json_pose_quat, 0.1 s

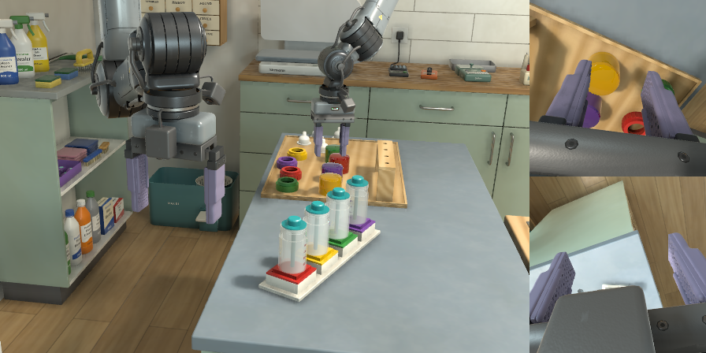R 369 -436 281, 0 0 -100, -94 -35 0, 94. L 149 277 138, 0 0 -100, -72 -70 0, 50. Base. Camera 931 -964 605, -58 74 -35, 78 63 2
{"right": {"position": [0.369, -0.436, 0.281], "rotation": [0.000, 0.820, -0.572, -0.002], "gripper": 0.094}, "left": {"position": [0.149, 0.277, 0.138], "rotation": [0.000, -0.921, 0.390, 0.001], "gripper": 0.050}, "base": [0.000, 0.000, 0.000]}

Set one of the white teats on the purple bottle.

{"right": {"position": [0.369, -0.436, 0.282], "rotation": [0.001, 0.820, -0.572, -0.002]}, "left": {"position": [0.127, 0.325, 0.130], "rotation": [0.000, -0.917, 0.398, 0.001]}}
